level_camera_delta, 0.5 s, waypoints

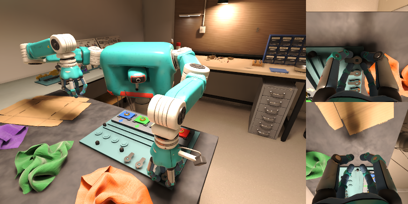R -352 279 646, -1 100 0, 97 1 25, 23, tips 0 -19 123, 19 0 123, 0 18 123, -19 0 124. L 26 393 302, -1 100 0, 25 0 -97, 30, tips 0 21 123, 22 0 123, 0 -21 123, -21 0 123. Base. Camera 1221, -1 46 89, 100 3 0

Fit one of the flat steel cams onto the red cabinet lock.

R500500500500500500501t500500500i500500500m500500500r499500500 L499504499500500500490t500495500i495500500m500505500r505500500 B500500500
